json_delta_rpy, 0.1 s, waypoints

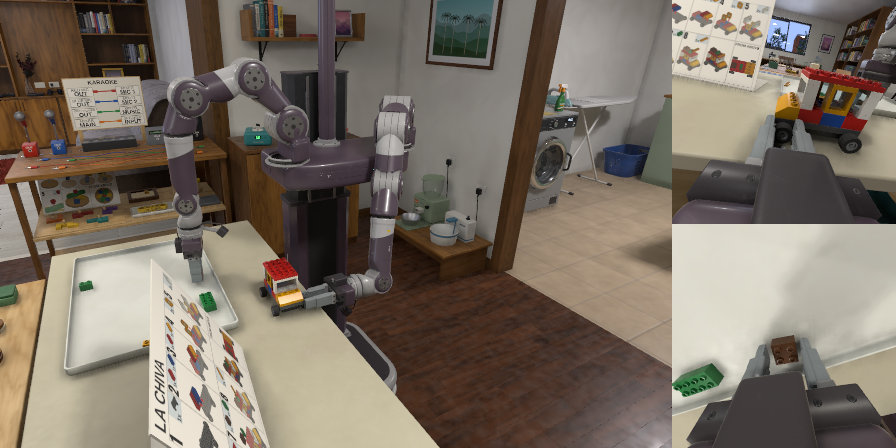R 57 -485 23, 0 0 -100, -97 23 0, 45. L 326 -259 23, -1 -100 1, -100 1 -1, 27. Base. Camera 1192 -638 662, -80 43 -41, 47 88 1

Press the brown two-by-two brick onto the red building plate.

{"right": {"position": {"x": -0.1, "y": 0.2, "z": 1.0}, "rotation": {"roll": -0.1, "pitch": 0.2, "yaw": 0.8}, "grip": 0.04}, "left": {"position": {"x": -0.2, "y": -0.2, "z": 0.2}, "rotation": {"roll": 0.2, "pitch": -0.2, "yaw": 0.5}, "grip": 0.00}, "base": {"forward": 0.1, "left": -0.1, "turn_left": 0.0}}
